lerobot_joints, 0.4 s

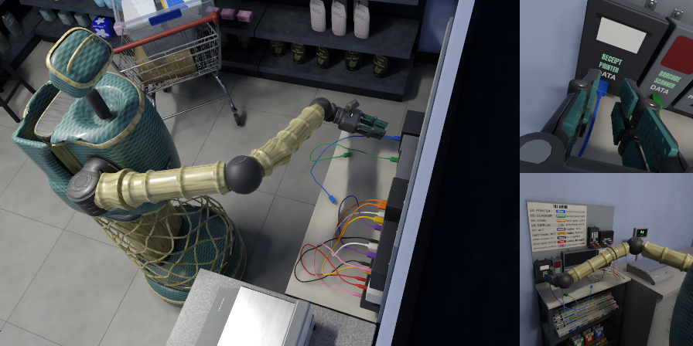R joints 100 -14 65 74 31 73 109, 880 384 111, 95 6 -31, 6 -100 1, 25. Torso joints 653. Base. Camera 1036 -681 1503, -31 46 -83, 92 35 -15
{"j1.pos": 99.9, "j2.pos": -13.8, "j3.pos": 64.9, "j4.pos": 73.9, "j5.pos": 31.0, "j6.pos": 72.7, "j7.pos": 108.7, "grip.pos": 22, "t1.pos": 653.0, "forward.pos": 0.0, "left.pos": 0.0, "turn_left.pos": 0.0}

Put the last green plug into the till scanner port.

{"j1.pos": 103.3, "j2.pos": -6.3, "j3.pos": 65.0, "j4.pos": 92.6, "j5.pos": 25.8, "j6.pos": 72.8, "j7.pos": 112.4, "grip.pos": 22, "t1.pos": 652.9, "forward.pos": 0.0, "left.pos": 0.0, "turn_left.pos": 0.0}
